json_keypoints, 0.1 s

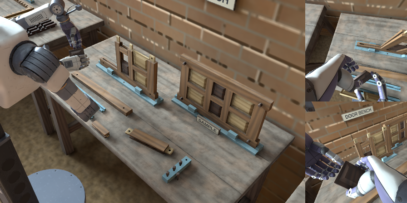R 501 79 179, 79 41 -46, 54 -81 21, 77, tips 15 -2 124, 21 89 125, 4 90 125, -13 96 122, -27 90 109. L 537 109 231, -37 -50 -78, -76 -32 57, 36, tips 15 -21 124, 21 -72 125, 4 -72 126, -13 -73 122, -27 -75 109. Base. Camera -447 -1008 1098, 63 41 -66, 55 -84 1
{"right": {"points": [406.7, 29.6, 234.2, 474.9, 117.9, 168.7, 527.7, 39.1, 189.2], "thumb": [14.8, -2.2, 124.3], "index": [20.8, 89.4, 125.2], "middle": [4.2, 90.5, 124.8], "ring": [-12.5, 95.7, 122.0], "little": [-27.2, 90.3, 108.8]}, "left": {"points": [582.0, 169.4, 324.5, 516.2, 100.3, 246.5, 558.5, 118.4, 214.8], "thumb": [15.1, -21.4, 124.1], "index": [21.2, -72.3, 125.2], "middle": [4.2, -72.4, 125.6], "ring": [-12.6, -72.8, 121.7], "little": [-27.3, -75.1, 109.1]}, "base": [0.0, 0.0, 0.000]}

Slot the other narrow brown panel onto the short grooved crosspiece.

{"right": {"points": [406.6, 29.5, 234.3, 478.9, 111.8, 170.4, 523.6, 45.1, 187.8], "thumb": [15.2, 11.1, 125.2], "index": [20.7, 81.5, 125.4], "middle": [4.2, 84.9, 124.6], "ring": [-12.5, 96.0, 121.9], "little": [-27.2, 90.5, 108.9]}, "left": {"points": [571.7, 160.0, 308.8, 506.8, 90.7, 230.3, 549.6, 108.8, 198.9], "thumb": [15.0, -22.0, 124.2], "index": [21.3, -72.4, 125.2], "middle": [4.2, -72.6, 125.7], "little": [-27.3, -74.9, 109.1]}, "base": [0.1, -0.1, 0.000]}
